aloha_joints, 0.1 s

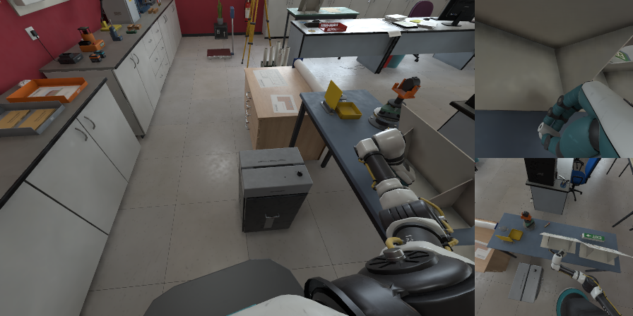R joints 17 51 56 13 -97 109, 278 -725 62, 0 0 -100, -70 -71 0, 8, tips 15 36 124, 23 59 126, 6 58 125, -10 42 57, -22 41 52. Torso joints 433. Base. Camera 67 -30 674, 63 -19 -75, -30 -96 0
[0.294, 0.888, 0.980, 0.229, -1.685, 1.896, 0.08, 0.015, 0.036, 0.124, 0.023, 0.059, 0.126, 0.006, 0.058, 0.125, -0.010, 0.042, 0.057, -0.022, 0.041, 0.052, 0.433, 0.000, 0.000, 0.000]

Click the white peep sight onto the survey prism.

[0.285, 0.916, 1.039, 0.256, -1.723, 1.874, 0.00, 0.017, 0.053, 0.118, 0.022, 0.049, 0.122, 0.005, 0.050, 0.122, -0.011, 0.043, 0.056, -0.021, 0.041, 0.052, 0.433, 0.000, 0.000, 0.000]
